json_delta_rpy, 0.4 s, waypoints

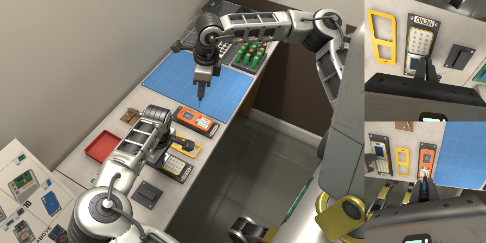R 480 -179 167, 0 0 -100, 53 -85 0, 16. L 458 32 36, 0 0 -100, -18 98 0, 5. Base. Camera 160 307 759, 38 -48 -79, -76 -65 3

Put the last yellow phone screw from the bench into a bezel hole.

{"right": {"position": {"x": 0.0, "y": 0.0, "z": 0.1}, "grip": 0.00}, "left": {"position": {"x": 0.0, "y": 0.0, "z": 4.6}, "grip": 0.07}, "base": {"forward": -0.1, "left": 0.0, "turn_left": 0.0}}
